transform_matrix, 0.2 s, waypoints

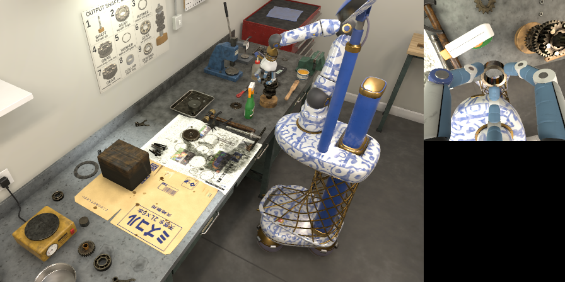R 387 -52 258, 19 -9 -98, -64 -77 -6, 34, tips 0 -26 146, 21 12 145, -22 13 145. Base. Camera -316 1469 1248, 43 -62 -66, -82 -57 1
matrix: 0.747 -0.637 0.192 0.387 -0.633 -0.769 -0.087 -0.052 0.203 -0.056 -0.978 0.258; gripper: 0.034; thumb: 0.000 -0.026 0.146; index: 0.021 0.012 0.145; middle: -0.022 0.013 0.145
base: 0.000 0.000 0.000

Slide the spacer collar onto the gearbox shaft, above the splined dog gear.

matrix: 0.533 -0.819 0.210 0.379 -0.819 -0.562 -0.116 -0.154 0.213 -0.110 -0.971 0.259; gripper: 0.020; thumb: 0.000 -0.015 0.141; index: 0.007 0.004 0.139; middle: -0.008 0.005 0.139
